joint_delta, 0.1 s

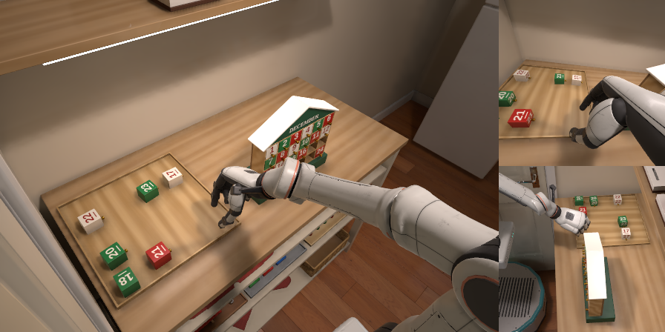R joints 5 -9 132 37 22 -25, 571 53 112, 11 39 -91, 97 -25 1, 31, tips 22 30 177, 22 103 178, 9 62 106, -14 57 94, -30 55 85. Torso joints 448. Base. Camera 89 345 852, 55 -44 -71, -58 -81 6

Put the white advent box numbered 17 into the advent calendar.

R465603384432500521499i500500500m500500500r500500500l501500500 B500500500
